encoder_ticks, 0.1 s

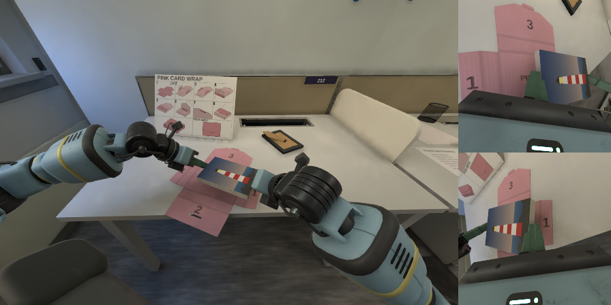R joints 89 9 -57 110 -146 84 69, 542 81 822, 52 49 -70, 22 -87 -45, 0. L joints 84 70 -47 120 -105 54 38, 552 277 820, 54 -44 -71, -25 -90 36, 0. Torso joints 266. Base. Camera 235 36 1179, 72 33 -62, 41 -91 0
3059,2151,1403,3295,381,3005,2836,0,2999,2849,1510,3416,858,2666,2476,0,266,0,0,2048

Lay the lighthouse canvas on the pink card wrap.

3059,2149,1402,3292,383,2999,2833,0,2999,2845,1510,3415,862,2663,2474,0,266,-1,2,2049
